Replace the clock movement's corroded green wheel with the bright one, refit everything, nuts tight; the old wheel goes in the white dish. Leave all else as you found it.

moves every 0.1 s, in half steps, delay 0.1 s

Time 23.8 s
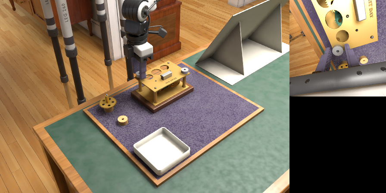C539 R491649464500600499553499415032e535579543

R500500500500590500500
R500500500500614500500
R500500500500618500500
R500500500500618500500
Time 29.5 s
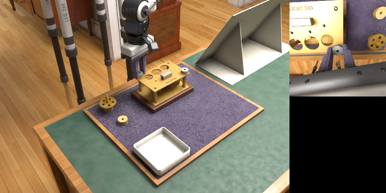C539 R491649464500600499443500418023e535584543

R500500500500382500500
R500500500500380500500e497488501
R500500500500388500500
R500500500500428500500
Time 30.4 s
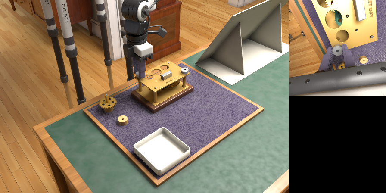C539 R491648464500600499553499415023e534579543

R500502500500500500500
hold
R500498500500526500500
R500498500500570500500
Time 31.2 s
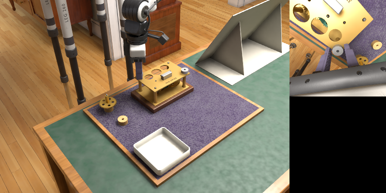C539 R491649464500600499503499400032e535582543

R500500500500620500500
R500500500498620499500
R500500500497620501500e504522501
R500500500499620502500
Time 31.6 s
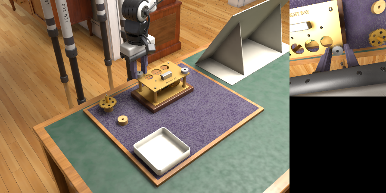C539 R491649464500600499420500441032e536585543

R500500500500620500500
R500500500500620500500
R500500500500620500500
R500500500500618500500
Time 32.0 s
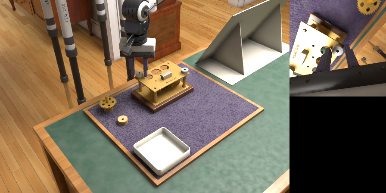C539 R491649464500600499401500512032e536588543

R500500500498618499500
R500500500498620499500
R500500500500620500500
R500500500500620500500
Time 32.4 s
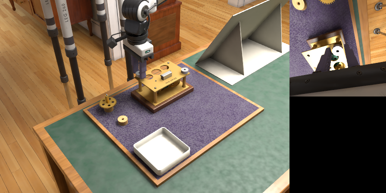C539 R491649464500600499443501582032e536590543

R500500500500620500500
R500500500500620500500
R500500500500620500500e501516498
R500500500500620500500
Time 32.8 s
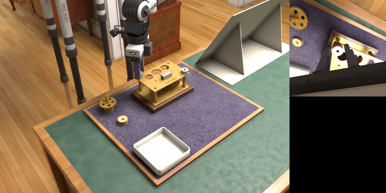C539 R491649464500600499536501593032e536591543

R500500500500594500500
R501500498500548500500
hold
hold
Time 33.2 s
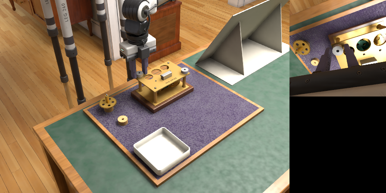C539 R491649464500600500584501554032e536594543

hold
R499500502498500499468
hold
R500500500500500500500
hold
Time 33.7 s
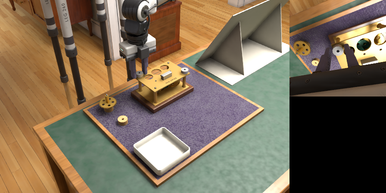C539 R491649464500600499585501553032e537594543

hold
hold
R500500500500474500500
R500500500500428500500
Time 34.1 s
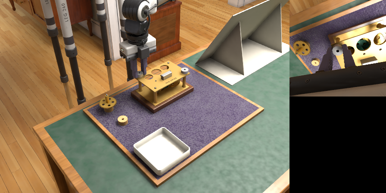C539 R491649464500600499585501553023e536593543

R500500500500392500500
R500500500500380500500
R500500500502380501500
R500500500502380501500e500498500
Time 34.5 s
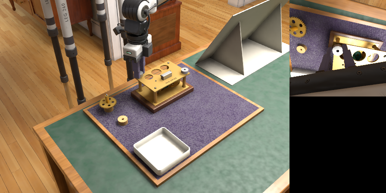C539 R491649464500600499545501590023e536592543

R500500500500378500500
R500500500500378500500
R500500500502378501500
R500500500502378501500
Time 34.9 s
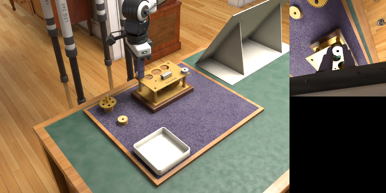C539 R491648464500600499461501592023e536590543

R500500500502378501500
R500500500500378500500
R500500500500378500500e498492499
R500500500502378501500
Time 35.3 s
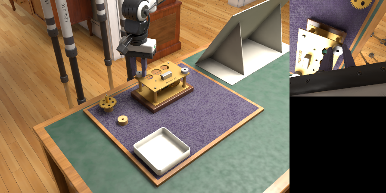C539 R491648464500600499402501519023e536587543

R500500500500380500500
R500500500500380500500
R500500500500378500500
R500502500500378500500e499490502
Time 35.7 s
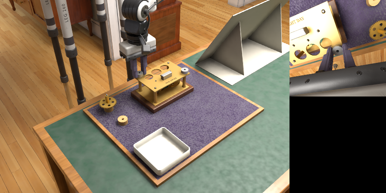C539 R491648464500600499416500446023e536585543

R500502500500378500500
R500502500500378500500
R500500500502404501500
R500496500500452500500
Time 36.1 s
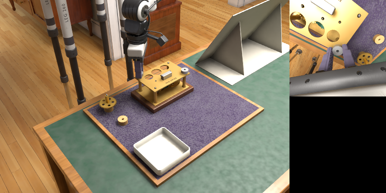C539 R491648464500600499498499400023e535582543

R500496500500486500500
R500496500
hold
hold
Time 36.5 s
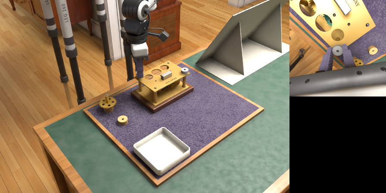C539 R491648464500600499520499402023e535581543

hold
R500480496500508500500
R501464486500522500500
R503470465500554500500
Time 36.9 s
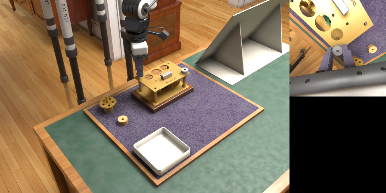C539 R491645464500600499516499401023e535580543

R505494444500584500500
R504518429500602500500
R506530423498610499500
R507536421498614499500
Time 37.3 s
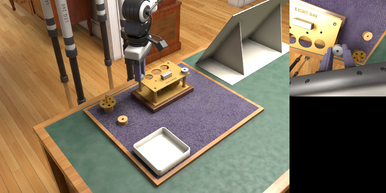C539 R492645452500600500457500410023e532582535

R507536421498616499500
R505538420498616499500
R505538420498614499500
R506542423498612499500
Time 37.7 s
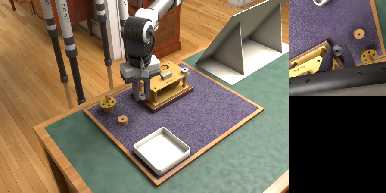C539 R494653436500600500404500470023e525590522

R506548429498604499500
R504558450498574499500
R502564473498540499500
R502554490498516499500
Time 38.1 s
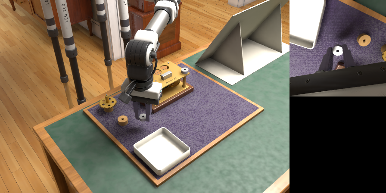C539 R494663423500600500405500532023e516597511

R501536496
R500518500
R500506500
hold
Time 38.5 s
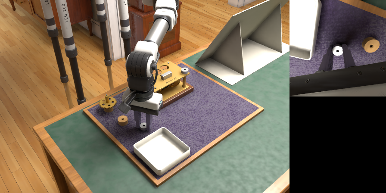C539 R495670423500600499407501536023e515601510

hold
R500500500500500500513
hold
hold
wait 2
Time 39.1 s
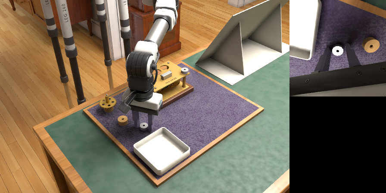C539 R495670423500600499407501536036e515601510

hold
R502488501
R502466501
R504440506500508500500
R509420514500522500500
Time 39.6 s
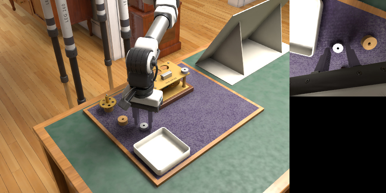C539 R495665423500600499407501536036e515599511

R523414530500546500500
R538422547500574500500
R547444561500592500500
R551464567500602500500
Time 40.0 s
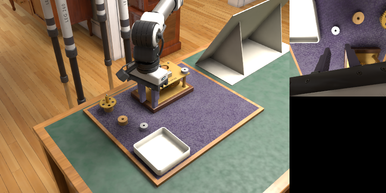C539 R500649430501600499428501569036e521591517

R553478568502606501500
R554484566503606499500
R551486567503606499500
R551486567500608500500e535506570
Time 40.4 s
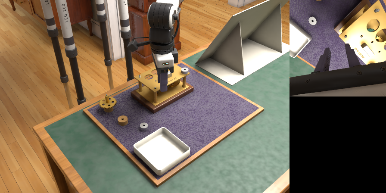C539 R510645442500600499485501599036e530588531

R553486568500608500500e533510571
R553488568503606499500
R552490565503604499500
R548494564502602501500
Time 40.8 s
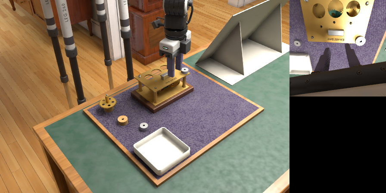C539 R522641458501600499565500576036e537589546

R541502555500586500500
R530512538500560500500
R518514520500534500500
hold
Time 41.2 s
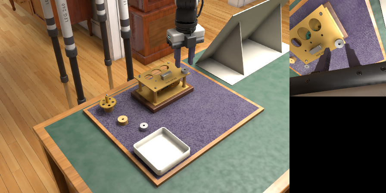C539 R529642468500600498594500534036e541591558

R499502502
hold
hold
R500514500503502499500
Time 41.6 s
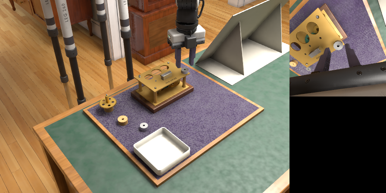C539 R530643469500600499596500529036e541592559

R502526501503504499500
R500532500
R500530500
R500518500
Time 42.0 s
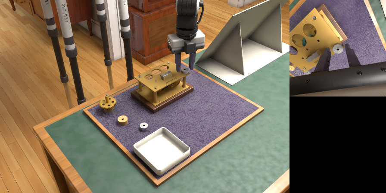C539 R530648469501600500596499527036e541593558

hold
R500500500
hold
R500500500500500500464
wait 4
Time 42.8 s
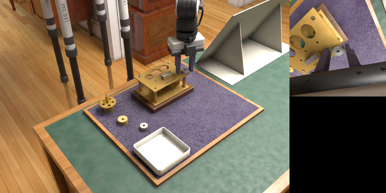C539 R530650469501600500596499527036e541594559

hold
R500500500500494500500
R500500500499454502500
R500500500500412500500
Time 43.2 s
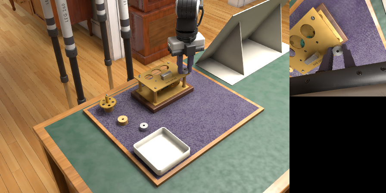C539 R530649469501600500596499528023e541594559

R500500500500388500500
R500500500500384500500
R500500500500384500500e500502500
R500500500500384500500
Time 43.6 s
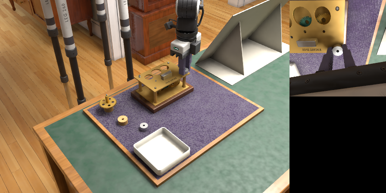C539 R530649469500600500554500584023e541593559

R500500500500384500500
R500500500500384500500
R500500500500384500500
R500500500500384500500
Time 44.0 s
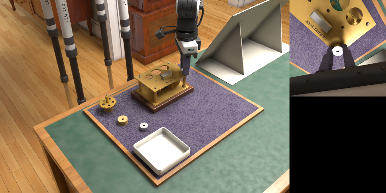C539 R530649469500600500475500597023e541593559

R500500500500384500500e500500500
R500500500500384500500
R500500500500384500500
R500500500500382500500
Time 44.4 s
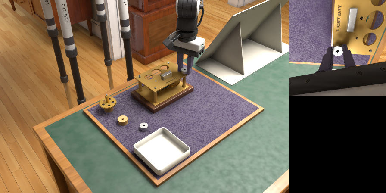C539 R530649469500600499411501547023e541592559

R500500500500382500500
R500500500500384500500
R500500500500384500500e500498500
R500500500500384500500
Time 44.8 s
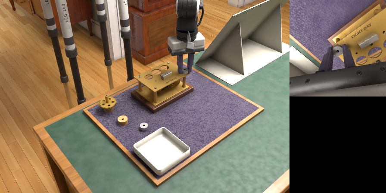C539 R530649469500600499403500475023e541590559

R500500500500384500500
R499500502500384500500
R499500502500384500500
R500500500500384500500
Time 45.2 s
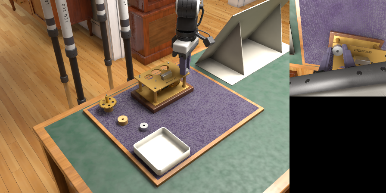C539 R530649469501600499462500407023e541589559

R500500500500384500500
R500500500500384500500e500498500
R500500500500382500500
R500500500500390500500
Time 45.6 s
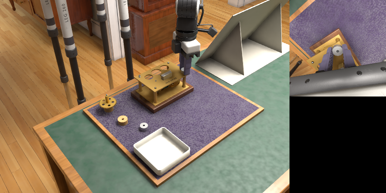C539 R530649469501600499543499410023e540587559

R500500500500430500500
R500500500500472500500
hold
hold
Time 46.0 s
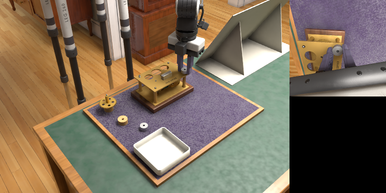C539 R530649469501600500582499443023e540586559

R500500500500500500510
R500500500500500500509
hold
hold
R500500500500508500500
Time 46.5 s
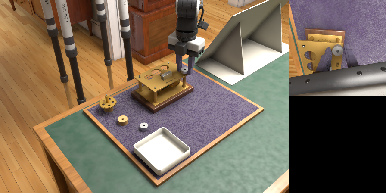C539 R530649469501600500583499444032e540586559

R500500500500548500500
R500500500500590500500
R500500500500614500500
R500500500500618500500
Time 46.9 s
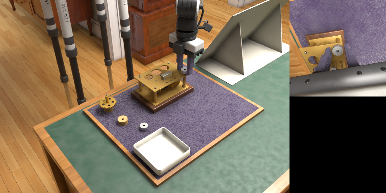C539 R530649469501600500560499420032e540587559

R500502500500618500500
R500502500500618500500
R500500500500618500500
R500498500500618500500
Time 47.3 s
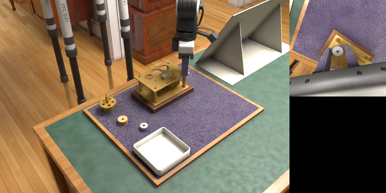C539 R530649469501600499481500402032e540588559

R500500500500618500500
R500500500500618500500e501514498
R500500500500618500500
R500500500500618500500
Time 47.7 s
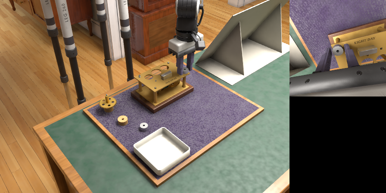C539 R530649469501600499414500449032e541590559

R500500500500618500500
R500500500500618500500
R500500500500618500500
R500500500500618500500
